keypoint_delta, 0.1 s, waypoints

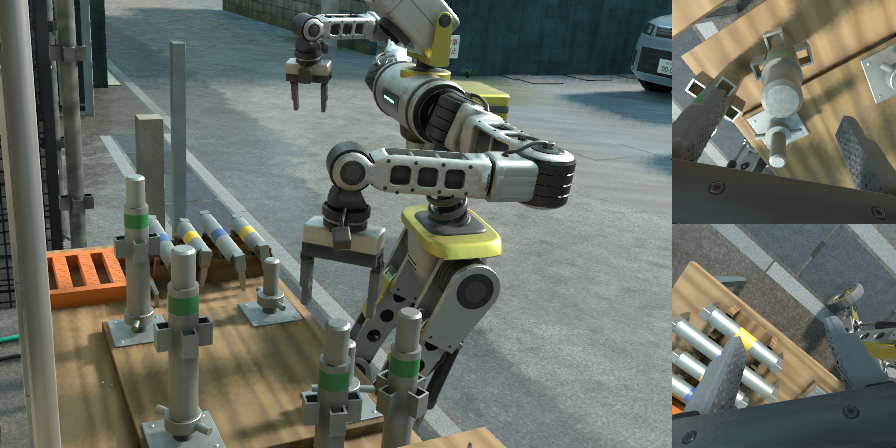R -45 370 1928, 8 98 19, 98 -4 -21, 64. L 34 480 991, -1 100 -1, -95 -1 31, 90. Base. Camera 814, 2 34 94, 100 -6 0

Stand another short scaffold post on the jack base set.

R499499499501501501501500500 L501539500501500499501499500 B500500500
